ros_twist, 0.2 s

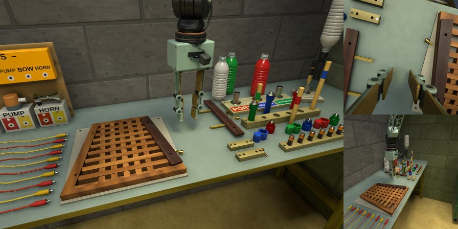R 730 -570 79, -1 2 -100, -10 99 2, 42. Base. Camera 152 -356 429, 84 -23 -50, -27 -96 -2

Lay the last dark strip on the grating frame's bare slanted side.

twist: {linear: {x: 0.074, y: -0.226, z: -0.002}, angular: {x: -0.02, y: -0.02, z: -0.14}}
gripper: {position: 0.042}
cmd_vel: {linear: {x: 0.000, y: 0.000}, angular: {z: 0.00}}
